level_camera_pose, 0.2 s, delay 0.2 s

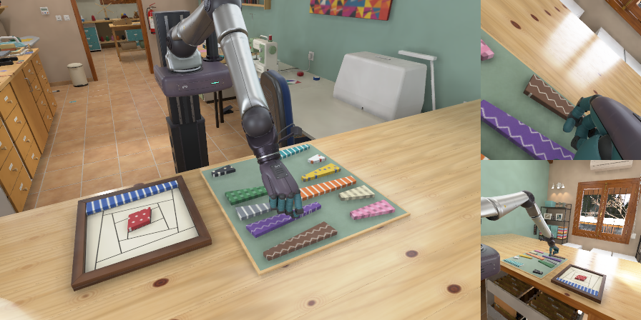R 99 495 567, 0 100 0, 45 0 -89, 22, tips 17 21 106, 17 73 107, 6 44 74, -10 41 66, -21 39 60. Base. Camera 536, -2 51 86, 100 3 0
R525624392500600500545500411022t500500500i500500500m500500500r500500500l500500500 B500500500

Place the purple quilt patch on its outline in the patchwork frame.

R524624392500600500545500411022m500500499r500500499
